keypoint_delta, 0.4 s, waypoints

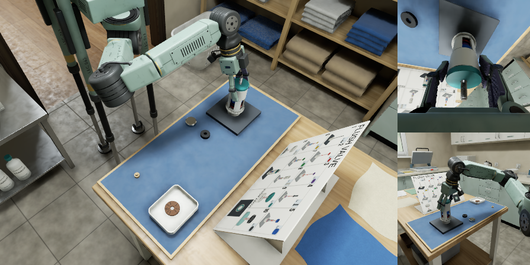R 170 665 688, 31 94 -15, 45 0 89, 64. Base. Camera 804, 4 80 60, 100 -5 0

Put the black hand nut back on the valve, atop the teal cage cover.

R500495500496500493503500507 B500500500
